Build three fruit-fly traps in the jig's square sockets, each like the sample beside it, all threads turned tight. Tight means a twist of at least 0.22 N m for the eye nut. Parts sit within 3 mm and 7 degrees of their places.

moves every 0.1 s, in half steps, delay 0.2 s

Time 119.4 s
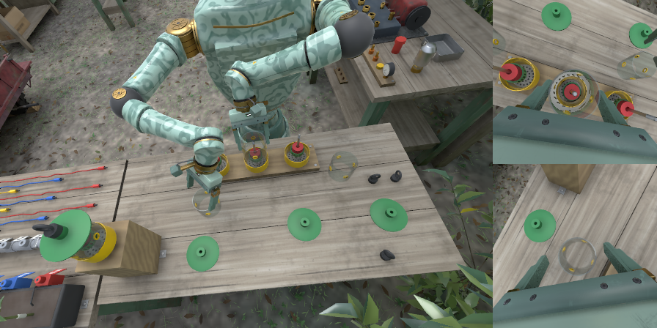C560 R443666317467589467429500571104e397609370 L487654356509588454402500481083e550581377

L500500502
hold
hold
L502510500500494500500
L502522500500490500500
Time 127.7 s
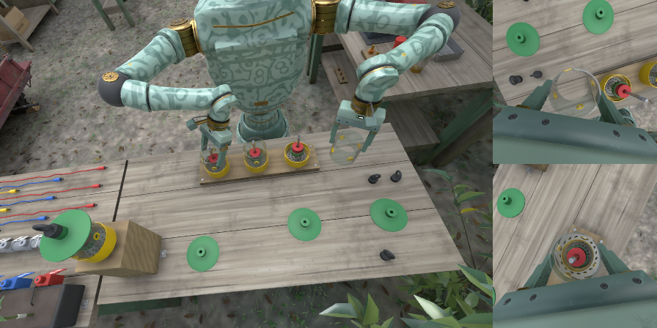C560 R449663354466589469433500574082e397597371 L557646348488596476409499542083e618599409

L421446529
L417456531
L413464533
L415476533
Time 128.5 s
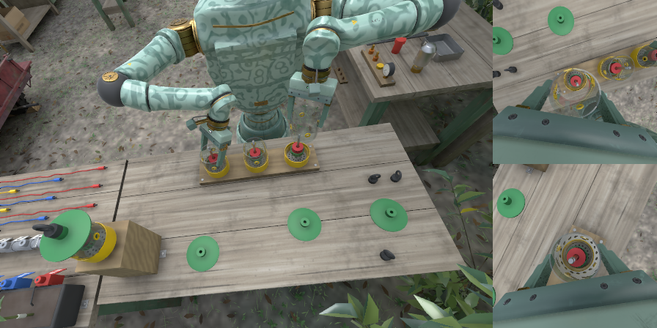C560 R448663354466589469433500574082e397597371 L525633360489597477410500543083e601581395

L500580502
L500560502
L500538502
L500524502
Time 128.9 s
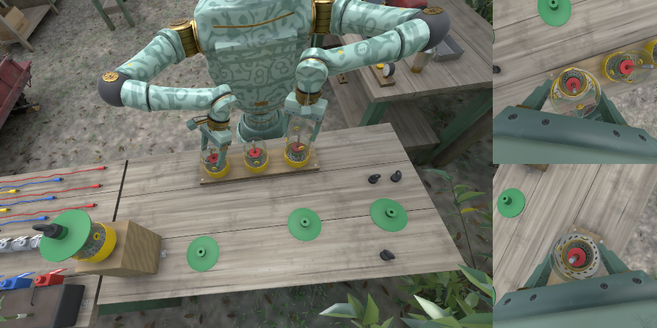C560 R449663354466589469433500574082e397597371 L524650360489597477410500543083e600591391

L500512500
L500506502
hold
hold
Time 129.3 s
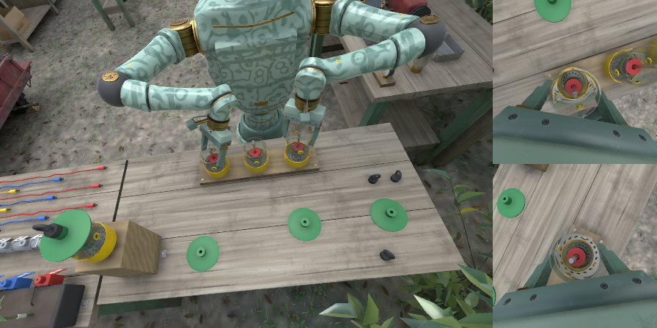C560 R449663354466589469433500574082e397597371 L524655360489597477410500543083e600596390

hold
R500500502500500500522
hold
hold
R500498500
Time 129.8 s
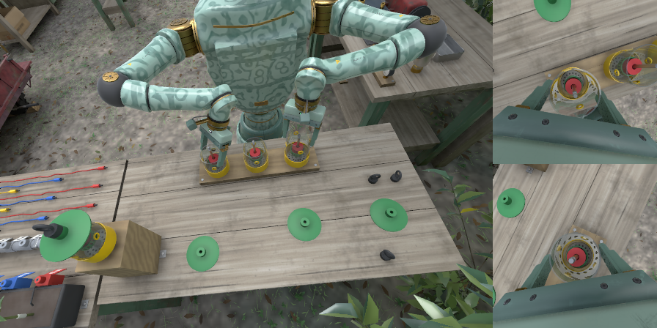C560 R449663354466589469433500574104e397597371 L524655360489597477410500543083e600596390

R500486500 L500506500500496500500
R500466500 L500518500500492500500e494502496
R504444498 L502522500500492500500
R506426495 L502516502
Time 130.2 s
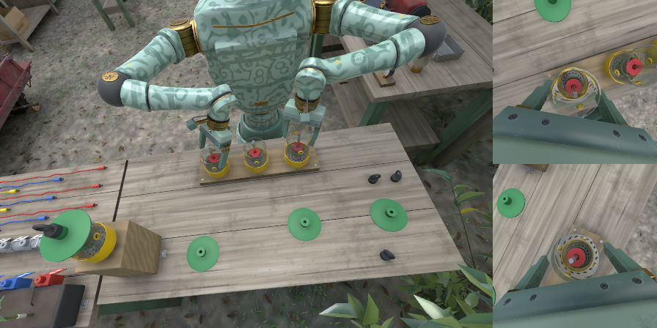C560 R449662354466589469433500574104e397596371 L524656360489597477409500542083e600596390

R518420481e516452505 L500510502
R529426466 L500508502
R542446451 L500510500
R553474440 L500510500
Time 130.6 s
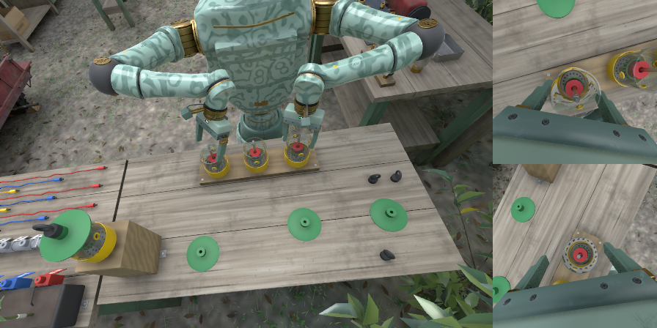C560 R451646351466589469433500574104e400584373 L524660360490597476408500539083e599598389

R558502435 L500508500
R556524435 L500506502
R549544442 L500504502
R540562453 L500502502
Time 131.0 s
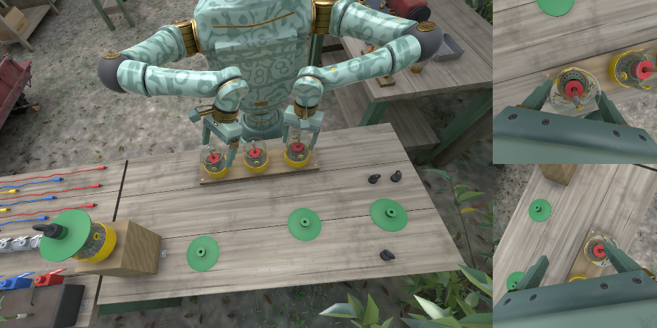C560 R461642340465589470433499574104e409584369 L524662360490597476408500539083e599599389

R529572468
R516572481
R509560493e509552493
R502540498e502538496
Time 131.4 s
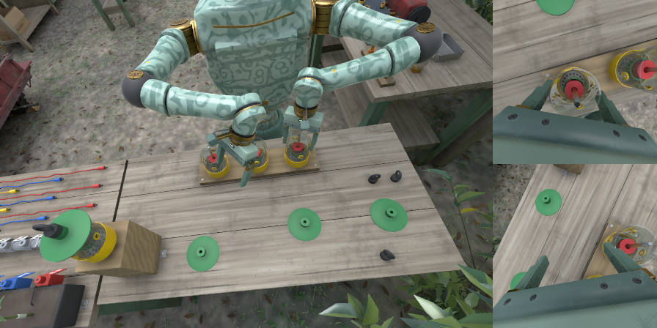C560 R470653329465589470433499574104e419595364 L524663360490597476408500539083e599599389

R500522500
hold
hold
hold
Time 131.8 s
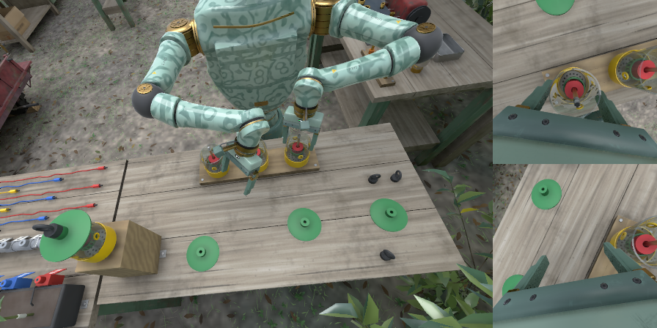C560 R471663328466589469433500574104e420603363 L524663360490597476408500539083e599599389

L500500500500500500521
hold
hold
hold
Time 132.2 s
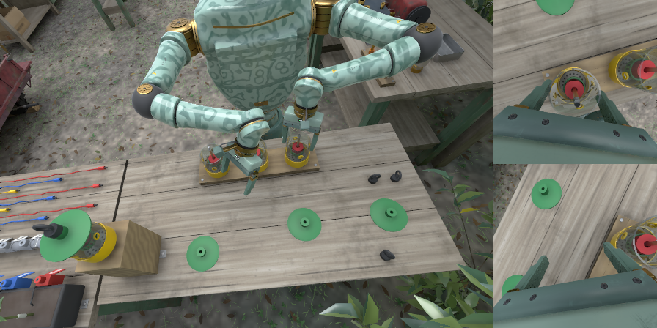C560 R471663328466589469433500574104e420603363 L524663360490597476408500539100e599599389

R506500499500496502500 L500486502
R519504492498490502500 L500466500498498500500
R532506483496482502500 L506444495498494502500
R542508478496474504500 L515428489496490502500
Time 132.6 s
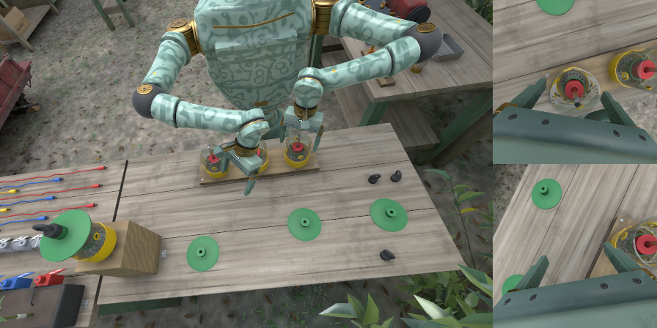C560 R471663328466589469432499573104e421603363 L524662360490597476408500539104e599599389

R551510472496470504500 L532430475494488501500
R559512467494466503500 L556446455494486501500
R563512465494462503460 L576474438494486501460
R565512463494460503460 L584502431494484501460
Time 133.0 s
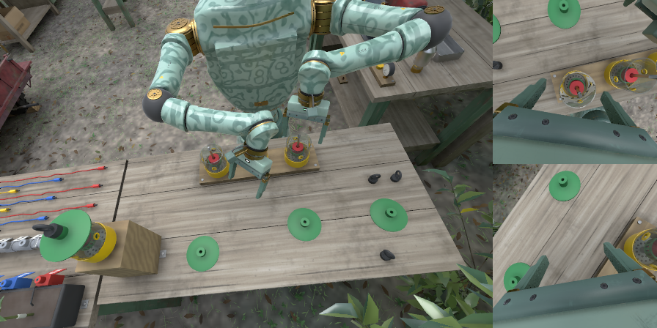C560 R480665323470587461420499561104e427608363 L528648357490596472406500533104e602591393

R563514465492462501460 L582524433494484501460
R563514465492462501482 L580536435492484501483
R565512465492462501500 L580542437492486501500
R567512466492462501500 L580544437492486501500
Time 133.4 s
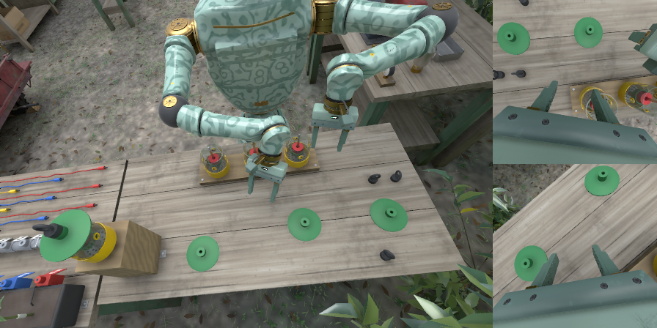C560 R493668316480585451407499537053e435615363 L544647344492594468403499523052e610595399

R567512466490460499500 L582544435492484499500
R567512466490460499500 L580546437492484499500e507524507
R567512466492460499500 L578546436492484499500
R567512468492462499500 L580544437490484499500
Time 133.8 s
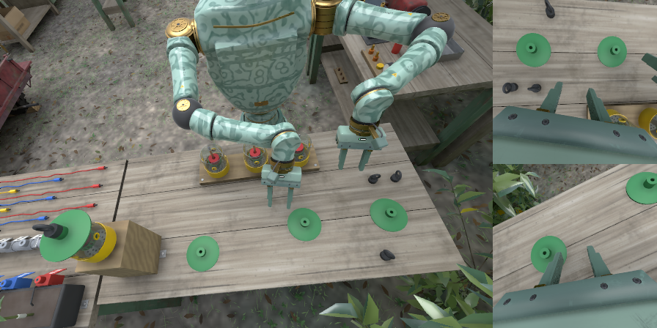C560 R507671308494581442401500510046e442619364 L561656330495593462401499512047e613603403

R561508471492466497500 L580544437490484499500
R548506478494472497500 L580544437492484499500
R531504485496480498500 L569538442492488499500
R519504492496488498500 L554530454492490499500
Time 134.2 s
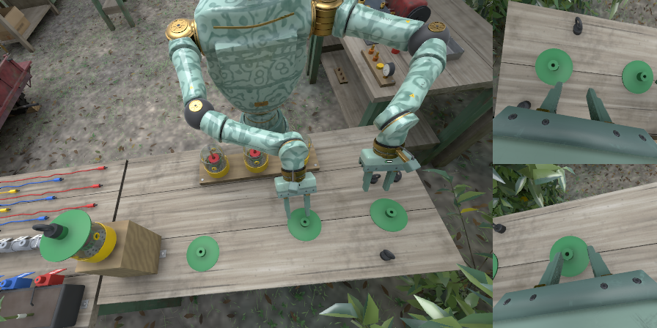C560 R522674301512578439402500481046e452622367 L580667314500590457400499499047e612610401

R510502497 L535522469494492499500
R504502500 L520514482
L509508491498498500500
hold
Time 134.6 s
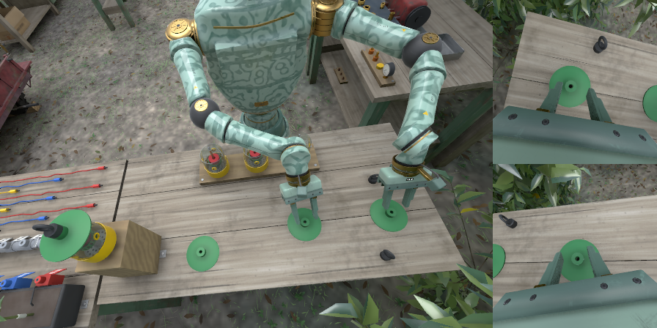C560 R526675299517577438404500474046e453623367 L591673306503589454400499492047e611613399

L500502500
hold
hold
hold
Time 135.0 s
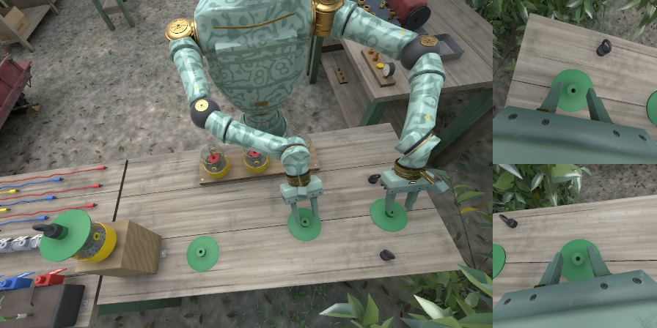C560 R526675299517577438404500474046e453623367 L592674304503588453400499491047e610614399

R498516502 L500514500
R498532502 L500530500
R500540500 L498540502
R500538500 L498538502
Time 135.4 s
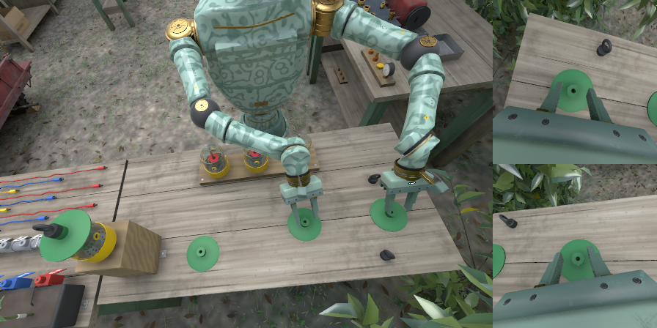C560 R526676299517577438404500474046e453623367 L592675304503588453400499491047e610614399

R500528502 L500528502
R500518502 L500518502
R500510502 L500508500
L500504500
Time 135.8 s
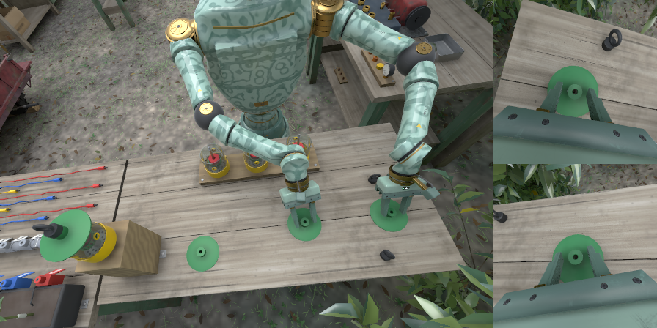C560 R526684299517577438404500474046e455627369 L592683304503588453400499491047e608618398

R500500500
hold
hold
R498498502500500500478 L500498502500500500477
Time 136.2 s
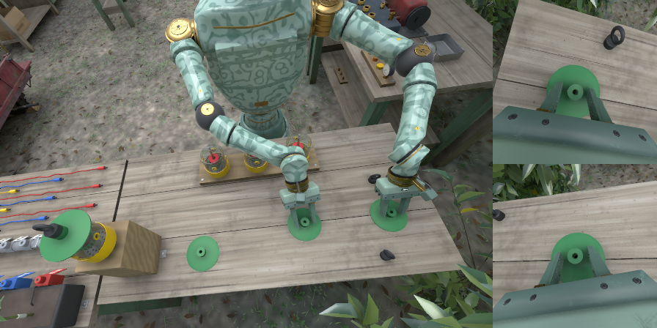C560 R526686299517577438404500474046e455628369 L592685304503588453400499491047e608619398

hold
hold
hold
R502498502500500500496
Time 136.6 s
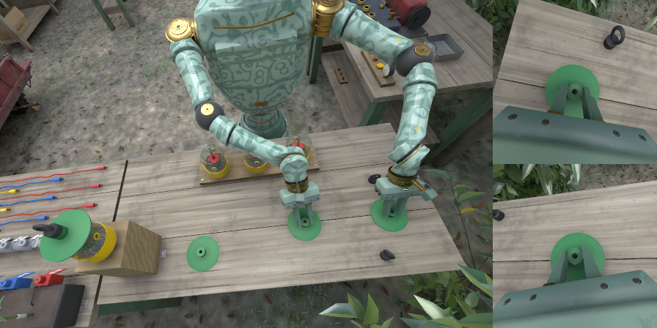C560 R526686299517577438404500474027e455628369 L592685304503588453400499491027e608619398

hold
R500494500 L498496500
R498478500 L498478502500504500500
R498456504500502500500 L494458505500508500500e509476507
R495432512500506500500 L483444517500516500500e517468515
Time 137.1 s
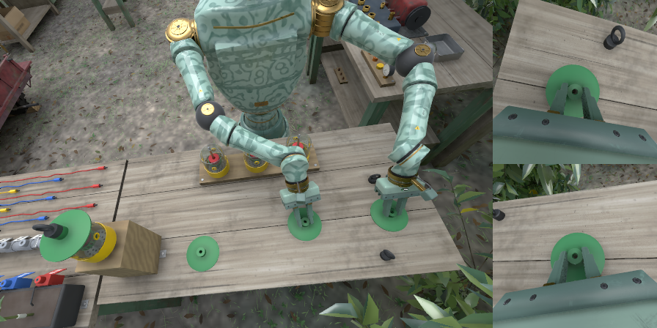C560 R526686299517577438404500474027e455628369 L592684304503588453400499491027e608619398

R492418519500510500500 L467438529498526500500
R487416533500512500500e473454484 L450442546500532500500
R484420547500512500500 L439448555500536500500
R479428560500512500500 L433450560502538500500
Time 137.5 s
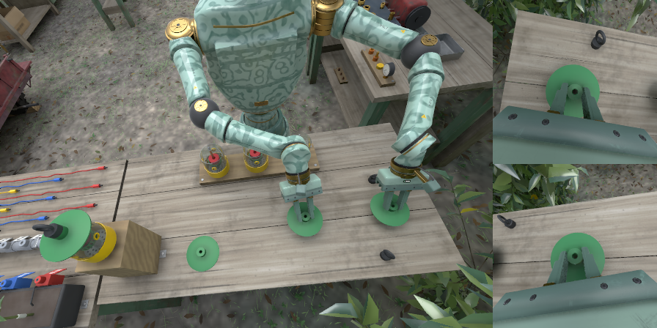C560 R525673301515577438403500477027e452622367 L588674307498588452400499503027e612613401

R476436570502512500500 L430452564502538500500
R473448578502512502500 L432454564500536500500
R473456582502512502500 L432454562500536502500
R473462586500514502500 L430452562502538502500
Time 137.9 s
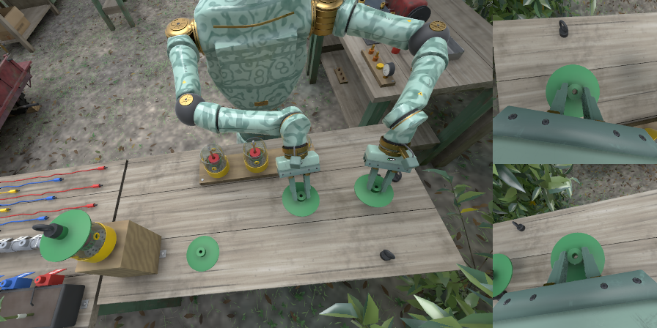C560 R521658313510577437401501486027e445614364 L575664320486588455404500529027e617609408

R470468588500514500500 L430452564502538500500
R470472590502514500500e492446499 L432452564500538500500
R470472592502512502500 L432452566502538500500
R470472592502512502500 L432452566502538500500e500478500
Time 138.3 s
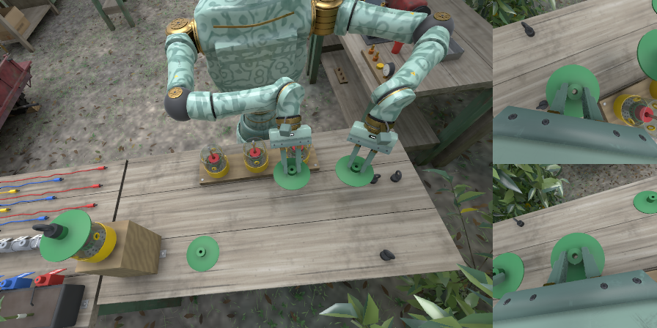C560 R515650330504576436400501494027e440607363 L561654333475588460415500553027e620606412

R470474590502514502500 L434454563500536500500e498476498
R475478576502512500500 L445462552500530500500e495480494
R481482561502510500500 L459472539502524502500
R487490539 L474482526502516502500
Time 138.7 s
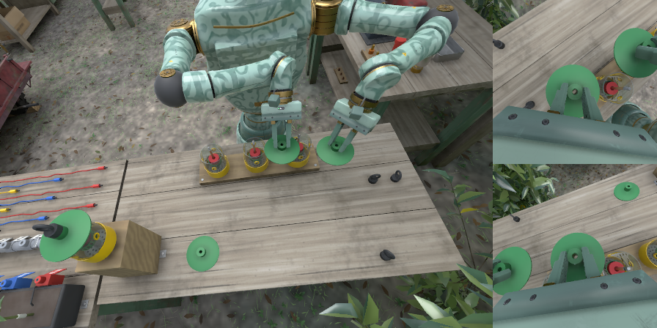C560 R509644349498577436400500503027e440592364 L547644347465588467433501574027e620602412

R492496523500504502500 L485490515500508500500
R497500512 L491496507
R499502506 L496500504500502500500
hold
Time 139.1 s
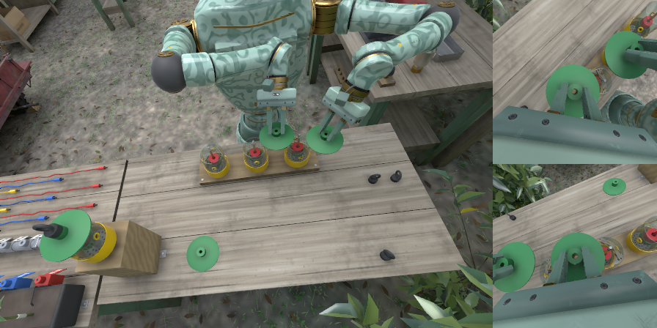C560 R506641358495577436400500508027e443584367 L541640353461588472442500582027e619600411

L500500500
hold
hold
R476502498 L479500510
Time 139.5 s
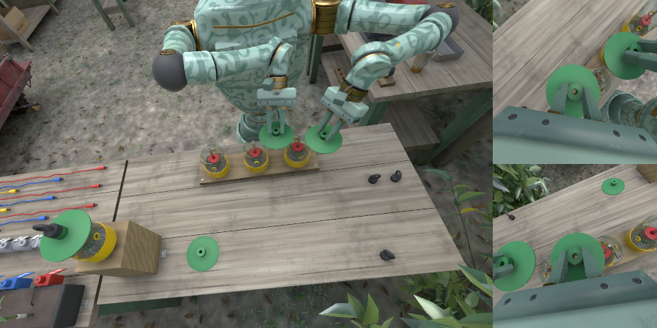C560 R506642359494577436400500508027e443584367 L540641353461588473443500582027e619600411

R452502496 L456502520
R438502495 L444504525
R438504497e438506495 L443502527
R442504497e440510497 L447502528
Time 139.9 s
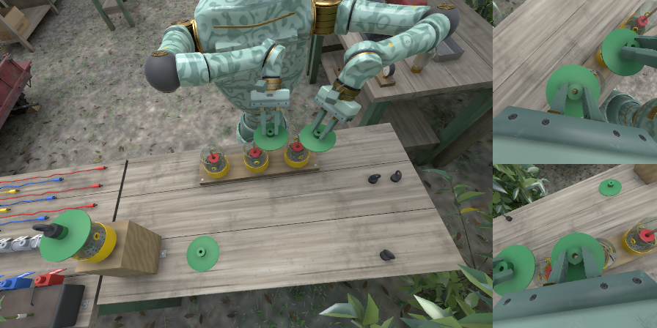C560 R499642358495577436400500508027e438584366 L535641355461588473443500582027e618600409

R446504495e444512499 L452504524
R464504497e466506501 L469504515
R486506499 L487506507
R500508500 L500508502
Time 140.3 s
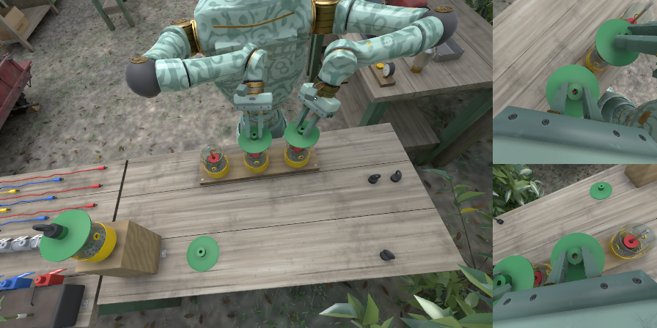C560 R487643357495577436400500508027e425586366 L524642360462588473443500582027e613598402

R502510502 L502510502
R500512502 L500512502
R500514502 L500514502
R500520500 L500520500
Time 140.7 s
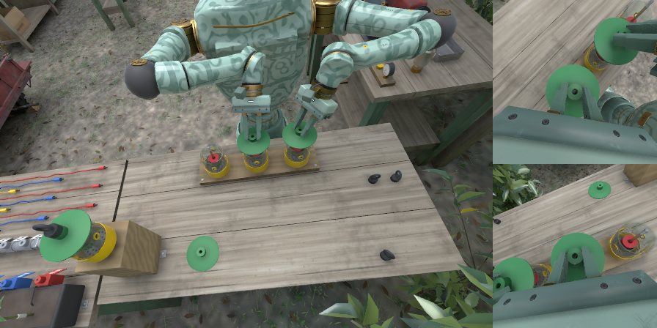C560 R487645357494577436400500508027e424587365 L524644361461588473443500582027e612599401

R500524500 L500524500
R500528502 L500528500
R500528502 L500528502
R500520502 L500520502
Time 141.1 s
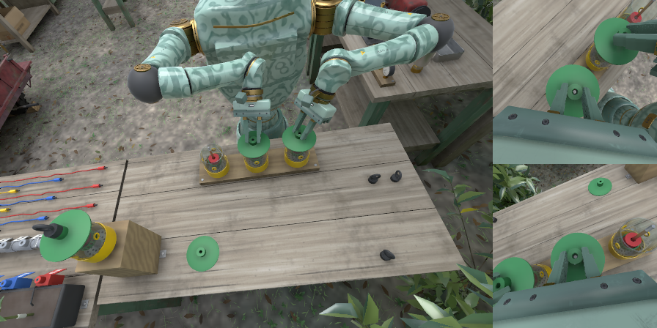C560 R487650357494577436400500508027e425590365 L523649360461588473443500582027e612602401

R500510502 L500510502
hold
R500500500 L500500500
hold
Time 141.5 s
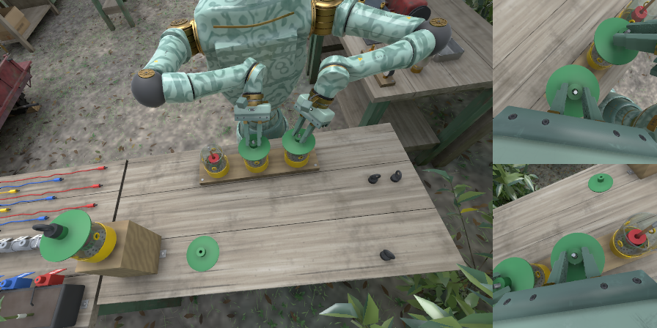C560 R487654357494577436400500508027e426593364 L523653361461588473443500582027e612604401

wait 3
R500500502500500500519 L500500502500500500519
hold
hold
R500498500
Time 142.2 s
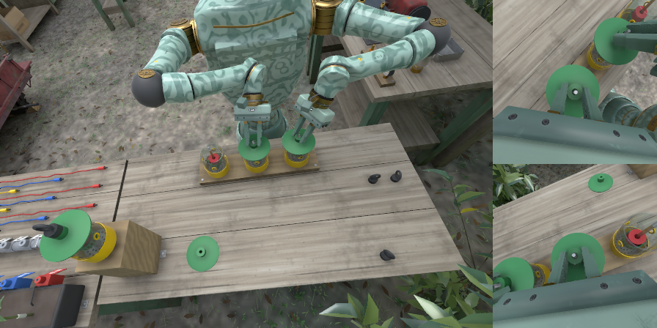C560 R487654357494577436400499508039e426593364 L524653361461588473443500582039e612604401

R500486500 L500490500500498500500
R498468498502498500500 L500476500500494500500
R489462483504496498500e463498505 L504466498500488498500
R476474458504494498500 L510468497502480496500
